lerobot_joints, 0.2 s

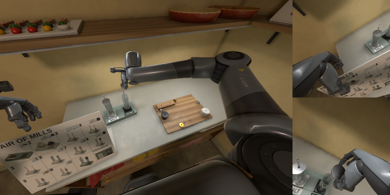R joints 83 54 -83 108 57 -60 85, 632 -27 282, -2 17 -98, 100 2 -2, 27, tips 17 16 124, 26 74 125, 6 45 63, -14 43 56. L joints 57 115 -55 114 -79 72 -146, 433 356 337, -34 -9 -94, -90 -26 35, 59, tips 17 -9 124, 27 -85 125, 6 -85 125, -16 -85 121. Torso joints 774. Base. Head -16 47. Camera 127 -22 679, 66 -19 -73, -28 -96 0
{"right_j1.pos": 83.1, "right_j2.pos": 54.4, "right_j3.pos": -82.6, "right_j4.pos": 107.6, "right_j5.pos": 57.0, "right_j6.pos": -60.3, "right_j7.pos": 84.6, "right_grip.pos": 29, "right_thumb_x.pos": 16.9, "right_thumb_y.pos": 15.5, "right_thumb_z.pos": 123.6, "right_index_x.pos": 26.0, "right_index_y.pos": 73.7, "right_index_z.pos": 124.7, "right_middle_x.pos": 5.6, "right_middle_y.pos": 45.1, "right_middle_z.pos": 63.2, "right_ring_x.pos": -13.6, "right_ring_y.pos": 43.2, "right_ring_z.pos": 55.9, "left_j1.pos": 56.7, "left_j2.pos": 115.0, "left_j3.pos": -54.7, "left_j4.pos": 113.8, "left_j5.pos": -78.6, "left_j6.pos": 71.7, "left_j7.pos": -145.5, "left_grip.pos": 62, "left_thumb_x.pos": 16.6, "left_thumb_y.pos": -8.8, "left_thumb_z.pos": 123.9, "left_index_x.pos": 27.0, "left_index_y.pos": -84.5, "left_index_z.pos": 124.8, "left_middle_x.pos": 5.6, "left_middle_y.pos": -84.9, "left_middle_z.pos": 124.7, "left_ring_x.pos": -16.0, "left_ring_y.pos": -85.0, "left_ring_z.pos": 120.7, "t1.pos": 774.0, "forward.pos": 0.0, "left.pos": 0.0, "turn_left.pos": 0.0, "pan.pos": -16.0, "tilt.pos": 47.0}

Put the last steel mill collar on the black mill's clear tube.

{"right_j1.pos": 83.1, "right_j2.pos": 53.5, "right_j3.pos": -82.6, "right_j4.pos": 107.2, "right_j5.pos": 56.6, "right_j6.pos": -60.7, "right_j7.pos": 85.1, "right_grip.pos": 12, "right_thumb_x.pos": 18.9, "right_thumb_y.pos": 26.6, "right_thumb_z.pos": 122.5, "right_index_x.pos": 25.0, "right_index_y.pos": 63.1, "right_index_z.pos": 122.7, "right_middle_x.pos": 5.6, "right_middle_y.pos": 45.1, "right_middle_z.pos": 63.1, "right_ring_x.pos": -13.5, "right_ring_y.pos": 43.2, "right_ring_z.pos": 55.8, "left_j1.pos": 56.7, "left_j2.pos": 115.1, "left_j3.pos": -54.7, "left_j4.pos": 113.8, "left_j5.pos": -78.6, "left_j6.pos": 71.6, "left_j7.pos": -145.5, "left_grip.pos": 62, "left_thumb_x.pos": 16.7, "left_thumb_y.pos": -8.5, "left_thumb_z.pos": 123.8, "left_index_x.pos": 27.1, "left_index_y.pos": -84.7, "left_index_z.pos": 124.8, "left_middle_x.pos": 5.6, "left_middle_y.pos": -85.1, "left_middle_z.pos": 124.7, "left_ring_x.pos": -16.1, "left_ring_y.pos": -85.2, "left_ring_z.pos": 120.7, "t1.pos": 774.1, "forward.pos": 0.1, "left.pos": 0.0, "turn_left.pos": 0.0, "pan.pos": -16.0, "tilt.pos": 47.0}
